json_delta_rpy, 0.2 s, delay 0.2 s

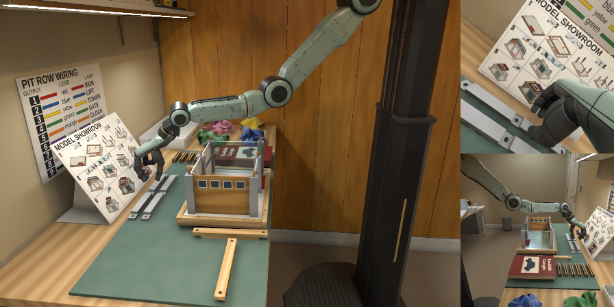R 806 144 74, 0 0 -100, 100 -8 0, 27, tips 19 33 148, 31 79 150, 8 80 150, -13 48 79. Base. Camera 431 1238 581, 7 -93 -36, -100 -6 -3

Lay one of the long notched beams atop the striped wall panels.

{"arm": {"position": {"x": 0.3, "y": 0.1, "z": -6.8}}}
